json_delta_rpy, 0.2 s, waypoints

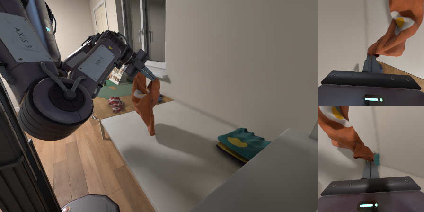R 483 -82 1175, 74 -1 -67, 67 -1 74, 2. L 481 189 1176, 75 0 -67, -67 0 -75, 3. Base. Camera 232 -668 1305, 40 83 -39, 90 -44 -1

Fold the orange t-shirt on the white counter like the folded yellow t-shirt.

{"right": {"position": {"x": -0.2, "y": -0.6, "z": 0.2}, "rotation": {"roll": 0.1, "pitch": 0.0, "yaw": 0.1}, "grip": 0.00}, "left": {"position": {"x": -0.1, "y": -0.7, "z": 0.4}, "rotation": {"roll": 0.1, "pitch": 0.0, "yaw": 0.1}, "grip": 0.00}, "base": {"forward": -23.3, "left": 1.1, "turn_left": 4.6}}
